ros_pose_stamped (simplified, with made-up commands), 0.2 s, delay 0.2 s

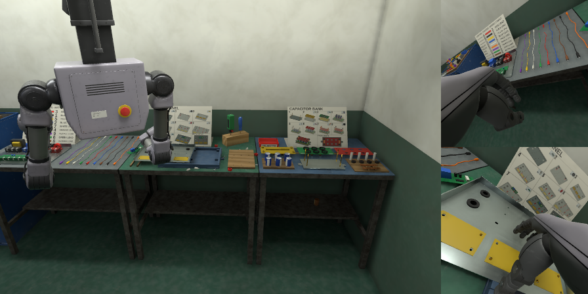R 496 -308 838, 3 0 -100, 80 -60 2, 96, tips 15 -12 123, 26 106 124, 5 107 125, -16 106 122, -40 101 104. L 460 309 1007, 0 0 -100, -100 0 0, 18, tips 15 -30 124, 22 -63 125, 5 -63 125, -12 -64 121, -32 -65 110. Base. Camera -1131 73 1599, 82 -40 -40, -45 -89 -1
right_pose: {position: {x: 0.4960, y: -0.3082, z: 0.8375}, orientation: {x: 0.893, y: 0.450, z: 0.013, w: 0.006}}
right_gripper: {position: 0.0960}
right_thumb: {thumb_x: 0.0148, thumb_y: -0.0121, thumb_z: 0.1229}
right_index: {index_x: 0.0259, index_y: 0.1056, index_z: 0.1241}
right_middle: {middle_x: 0.0050, middle_y: 0.1065, middle_z: 0.1253}
right_ring: {ring_x: -0.0161, ring_y: 0.1059, ring_z: 0.1221}
right_little: {little_x: -0.0395, little_y: 0.1012, little_z: 0.1037}
left_pose: {position: {x: 0.4600, y: 0.3093, z: 1.0075}, orientation: {x: 0.706, y: -0.708, z: 0.001, w: 0.000}}
left_gripper: {position: 0.0181}
left_thumb: {thumb_x: 0.0146, thumb_y: -0.0302, thumb_z: 0.1241}
left_index: {index_x: 0.0219, index_y: -0.0630, index_z: 0.1254}
left_middle: {middle_x: 0.0050, middle_y: -0.0635, middle_z: 0.1253}
left_ring: {ring_x: -0.0122, ring_y: -0.0635, ring_z: 0.1212}
left_little: {little_x: -0.0318, little_y: -0.0648, little_z: 0.1097}
base: {forward: 0.0000, left: 0.0000, turn_left: 0.000}

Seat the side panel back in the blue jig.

right_pose: {position: {x: 0.4957, y: -0.3084, z: 0.8745}, orientation: {x: 0.893, y: 0.450, z: 0.013, w: 0.006}}
right_thumb: {thumb_x: 0.0148, thumb_y: -0.0091, thumb_z: 0.1239}
right_index: {index_x: 0.0259, index_y: 0.1016, index_z: 0.1251}
right_middle: {middle_x: 0.0050, middle_y: 0.1024, middle_z: 0.1252}
right_ring: {ring_x: -0.0161, ring_y: 0.1029, ring_z: 0.1221}
right_little: {little_x: -0.0395, little_y: 0.0992, little_z: 0.1047}
left_pose: {position: {x: 0.4599, y: 0.3092, z: 1.0074}, orientation: {x: 0.706, y: -0.708, z: 0.001, w: 0.000}}
left_gripper: {position: 0.0184}
left_thumb: {thumb_x: 0.0146, thumb_y: -0.0303, thumb_z: 0.1241}
left_index: {index_x: 0.0220, index_y: -0.0638, index_z: 0.1261}
left_middle: {middle_x: 0.0050, middle_y: -0.0637, middle_z: 0.1258}
left_ring: {ring_x: -0.0124, ring_y: -0.0632, ring_z: 0.1220}
left_little: {little_x: -0.0320, little_y: -0.0648, little_z: 0.1097}
base: {forward: 0.0000, left: -0.0001, turn_left: 0.000}
